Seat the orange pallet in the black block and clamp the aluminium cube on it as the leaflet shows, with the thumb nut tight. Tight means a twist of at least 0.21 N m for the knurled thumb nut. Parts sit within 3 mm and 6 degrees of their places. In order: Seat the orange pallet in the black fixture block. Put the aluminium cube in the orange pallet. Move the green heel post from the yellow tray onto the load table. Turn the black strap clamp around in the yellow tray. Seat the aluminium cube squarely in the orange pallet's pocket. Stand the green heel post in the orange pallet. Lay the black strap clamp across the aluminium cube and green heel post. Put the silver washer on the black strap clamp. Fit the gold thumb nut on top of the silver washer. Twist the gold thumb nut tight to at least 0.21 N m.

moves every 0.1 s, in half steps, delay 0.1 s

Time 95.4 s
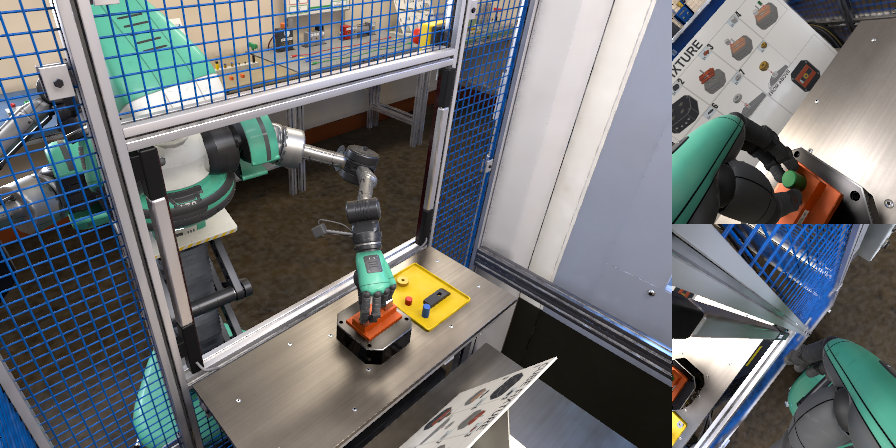C534 R415610438576558531471571436096t515488623i521606624m504606625r487607622l472604602e336614397 L522680433499600494474505596015t514469625i523438627m506441626r490457556l478458551e519647543

Li500495499r500502507l501502506
Ll500500504
L500496500l500500502
L500472500t500503500i500497500m500496500r500500502l500500502
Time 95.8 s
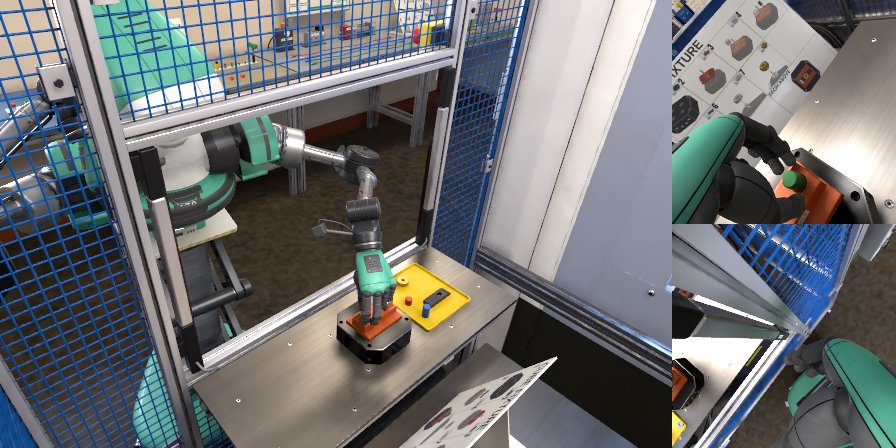C534 R415610438576558531471571436096t515488623i521606624m504606625r487607622l472604602e336614397 L522680433499600494474505596027t515474625i523432625m506432626r490460562l478460556e519647543

L502446503r500500502
L517430515496496495500r500500502
L535434531491490489500r500500502l501500501
L557472549488482484500l501500501
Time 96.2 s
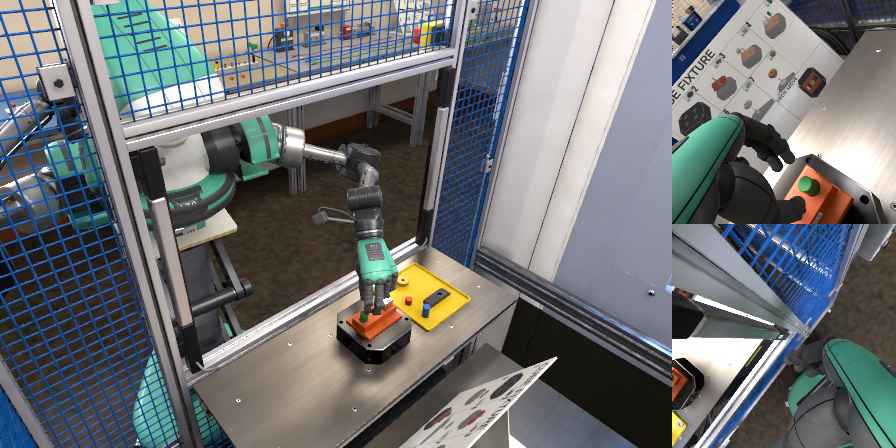C534 R415610438576558531471571436096t515488623i521606624m504606625r487607622l472604602e336614397 L523670434501600493473507596033t515477625i523429625m506429626r490460564l478460558e520644543

L570520559485478481500r500500501
L575550563485476481500l500501501
L574556561488478484500
L574558561494478492500
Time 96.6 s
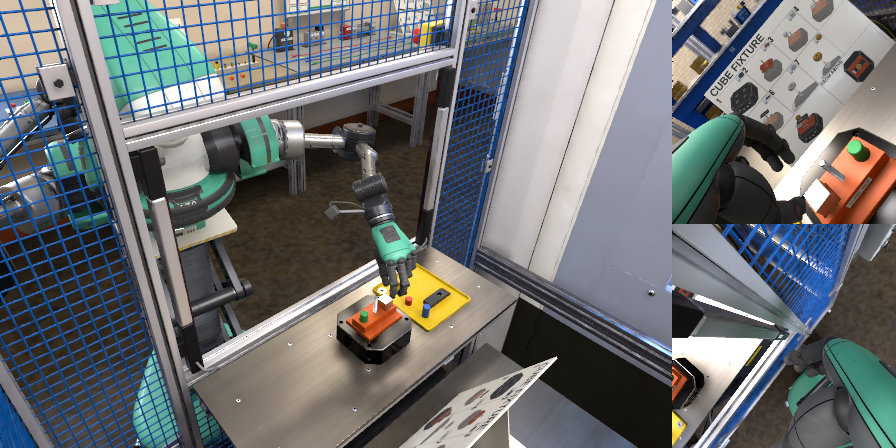C534 R415610438576558531471571436096t515488623i521606624m504606625r487607622l472604602e336614397 L537671445515598484461521590034t515477625i523429625m506428626r490460566l479461559e517635560

L576556560500478500500
L579556557509478511500
L579554555513478520500
L575552553517480525500
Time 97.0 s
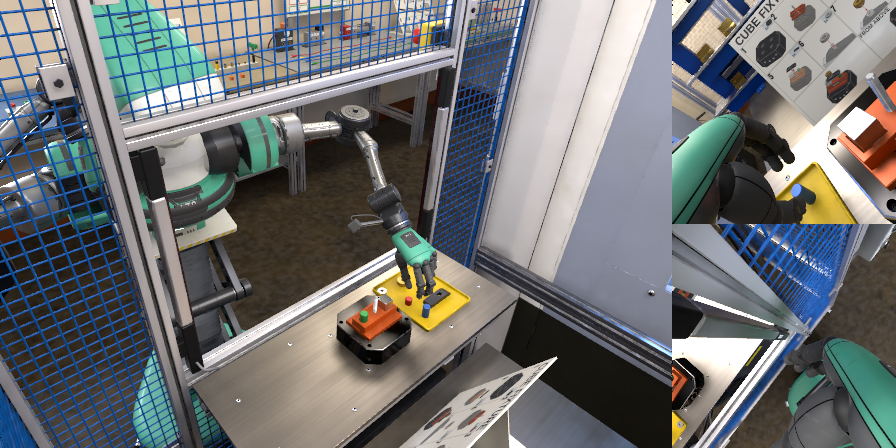C534 R415610438576558531471571436096t515488623i521606624m504606625r487607622l472604602e336614397 L554683458518597486447521582034t515477625i523429625m506428626r490460566l478461559e514628566

L570548549516480523500
L553536537512484518500
L536522525510490513500
L518510514505496506500
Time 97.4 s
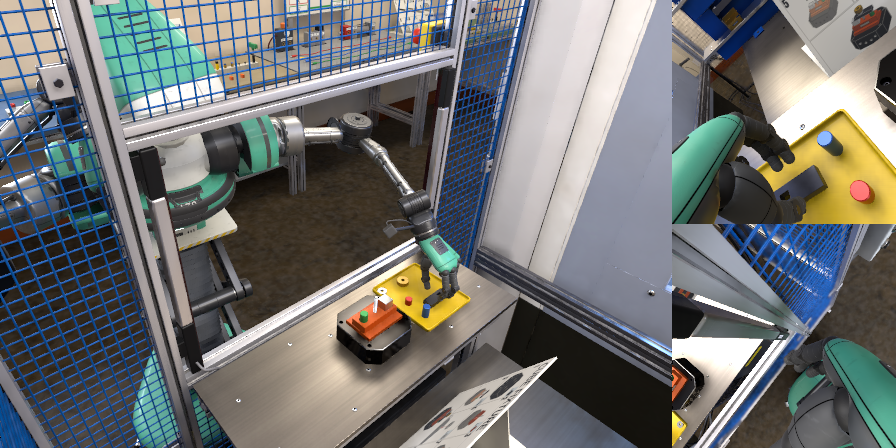C534 R415610438576558531471571436096t515488623i521606624m504606625r487607622l472604602e336614397 L568693468502600498434503575034t515477625i523429625m506428626r490460566l478461559e515633564

hold
hold
hold
L500500500
L500504500
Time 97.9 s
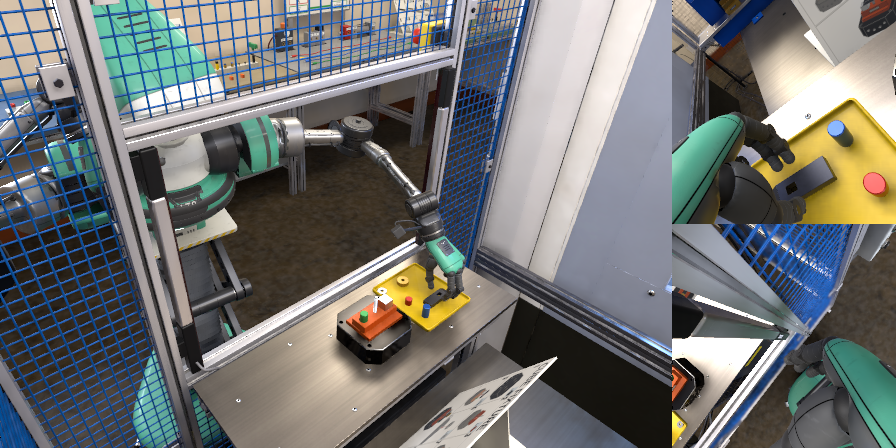C534 R415610438576558531471571436096t515488623i521606624m504606625r487607622l472604602e336614397 L570695470499600500433499574034t515477625i523429625m506428626r490460566l478461559e515634563

L500506500502498499500
L498506501
L498506501
L498508501
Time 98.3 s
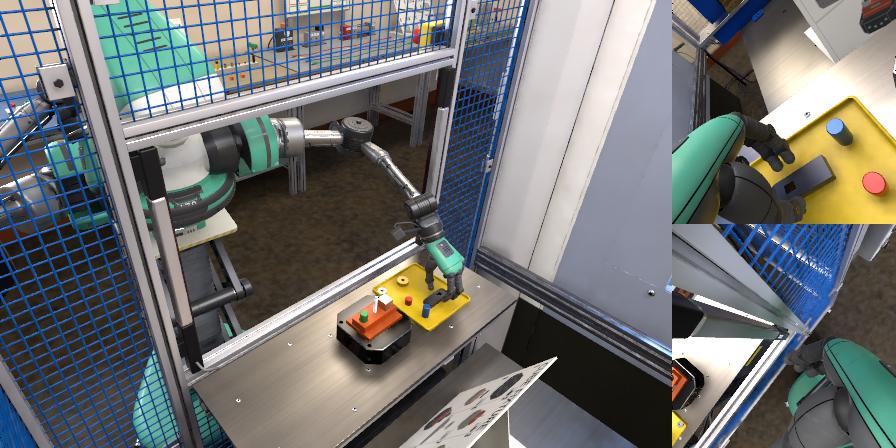C534 R415610438576558531471571436096t515488623i521606624m504606625r487607622l472604602e336614397 L570696470500600501432499573034t515477625i523429625m506428626r490460566l478461559e515635562

L500510500
L500510500
L500510500
L500508500499500498500
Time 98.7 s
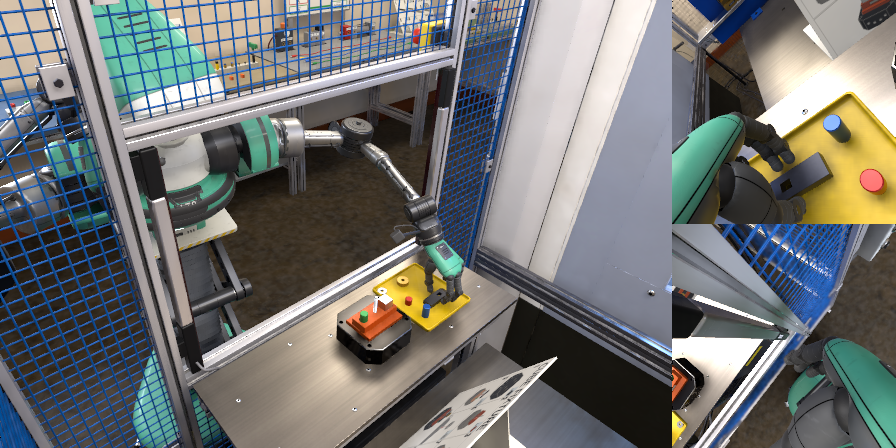C534 R415610438576558531471571436096t515488623i521606624m504606625r487607622l472604602e336614397 L570698470500600501432499573034t515477625i523429625m506428626r490460566l478461559e515635562

L500506500
L500504500
L500500500
Lt500500499
